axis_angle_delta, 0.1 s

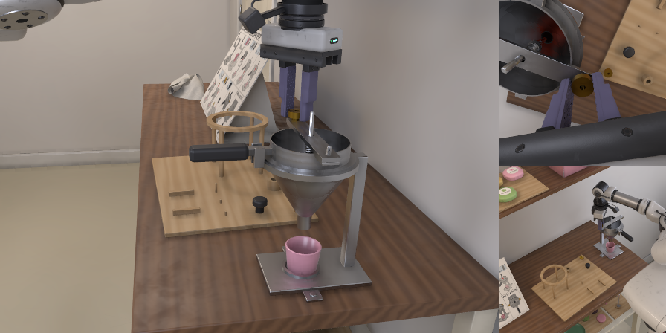R 767 -174 236, 1 -1 -100, -57 82 -1, 24. Camera 554 -842 429, 19 90 -38, 98 -20 2

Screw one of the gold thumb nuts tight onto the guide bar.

position: 0.0 0.0 -0.1; rotation: -0.03 0.01 1.00 0.4; gripper: 3.9
